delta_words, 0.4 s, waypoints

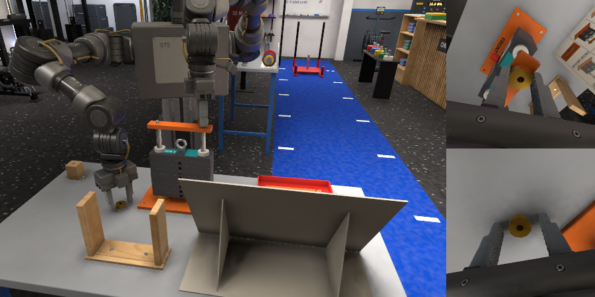R -304 574 791, 0 100 0, 73 0 68, 49. L -52 309 810, -1 100 0, 21 0 -98, 29. Base. Camera 591, 1 44 90, 100 -1 0

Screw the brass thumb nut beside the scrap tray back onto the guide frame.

R down 2 near 1 tipaway 0 close 25 L right 1 down 2 cw 58 close 10 B500500500
